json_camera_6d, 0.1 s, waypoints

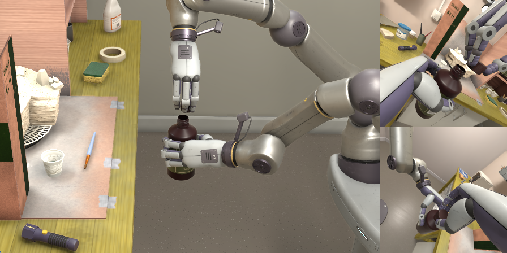R -2 -59 1568, -4 84 54, 3 54 -84, 25, tips 17 30 137, 24 70 138, 6 72 138, -13 65 134. L -23 36 1618, -42 -18 89, 90 -21 38, 63, tips 16 -12 136, 26 -91 138, 6 -92 138, -16 -94 134. Camera 1021, 4 -85 -53
{"right": {"position": [-0.002, -0.059, 1.568], "rotation": [0.999, 0.017, 0.043, 0.027, 0.538, -0.843], "gripper": 0.025, "thumb": [0.017, 0.030, 0.137], "index": [0.024, 0.070, 0.138], "middle": [0.006, 0.072, 0.138], "ring": [-0.013, 0.065, 0.134]}, "left": {"position": [-0.023, 0.036, 1.618], "rotation": [-0.117, -0.961, -0.251, 0.902, -0.208, 0.379], "gripper": 0.063, "thumb": [0.016, -0.012, 0.136], "index": [0.026, -0.091, 0.138], "middle": [0.006, -0.092, 0.138], "ring": [-0.016, -0.094, 0.134]}}

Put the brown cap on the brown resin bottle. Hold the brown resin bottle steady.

{"right": {"position": [0.007, -0.052, 1.558], "rotation": [0.998, 0.013, 0.056, 0.040, 0.537, -0.843], "gripper": 0.011, "thumb": [0.018, 0.045, 0.133], "index": [0.023, 0.060, 0.135], "middle": [0.005, 0.065, 0.135], "ring": [-0.013, 0.065, 0.134]}, "left": {"position": [-0.002, 0.035, 1.621], "rotation": [-0.121, -0.961, -0.250, 0.901, -0.212, 0.379], "gripper": 0.049, "thumb": [0.018, -0.034, 0.134], "index": [0.025, -0.082, 0.137], "middle": [0.005, -0.081, 0.136], "ring": [-0.016, -0.090, 0.134]}}
